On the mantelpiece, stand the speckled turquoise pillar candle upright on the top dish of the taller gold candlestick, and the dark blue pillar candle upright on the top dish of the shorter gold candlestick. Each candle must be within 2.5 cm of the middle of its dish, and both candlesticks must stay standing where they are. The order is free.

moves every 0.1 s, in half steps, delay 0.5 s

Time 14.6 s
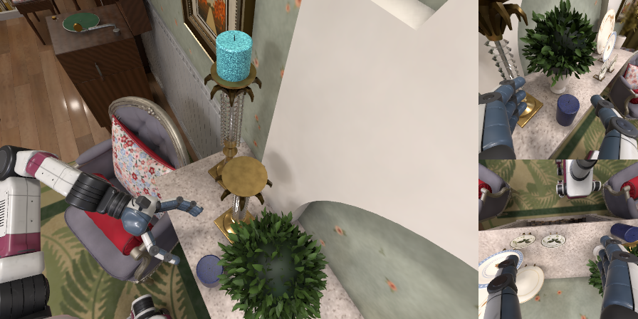C557 R520627198500600500452500588126t500425645i523574647m500574647r477574647e476604142 L480658291588536470468500405106t500563645i523439647m500439647r477440647e360661341

hold
L507522498t500497500i500501500m500501500r500501500
L514548494t500494500i500509500m500510500r500509500
L524568490e524512509
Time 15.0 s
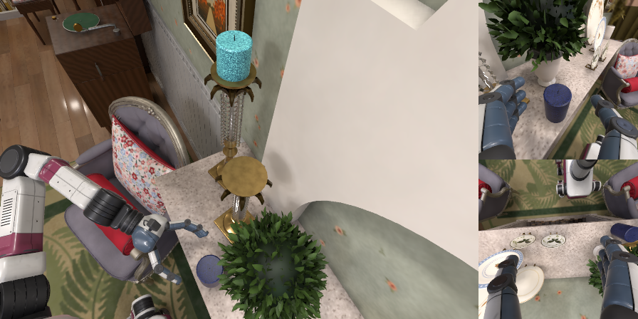C557 R520627198500600500452500588126t500425645i523574647m500574647r477574647e476604142 L481671284584538462459500409106t500563645i523439647m500439647r477440647e363663342

L531576486i500504500m500504500r500504500
L536572483i500503500m500503500r500503500
L538562482t500498500
L534544485t500497500
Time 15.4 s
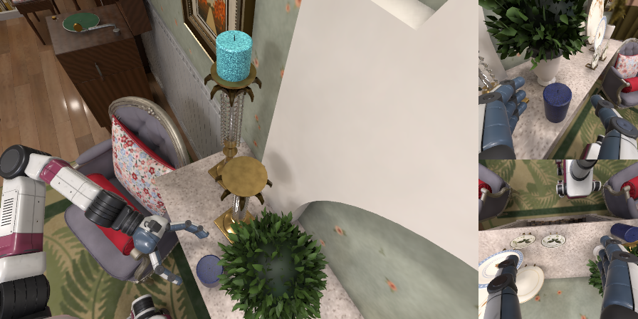C557 R520627198500600500453500588126t500425645i523574647m500574647r477574647e476604142 L482673284584538462459500409105t500563645i523440647m500440647r477440647e363663342

L524528488t500495500
L512514495t500493501i500503500m500503500r500503500
L504504499t500497500i500501500m500500499r500501500
Lt500494500i500503500m500503500r500503500
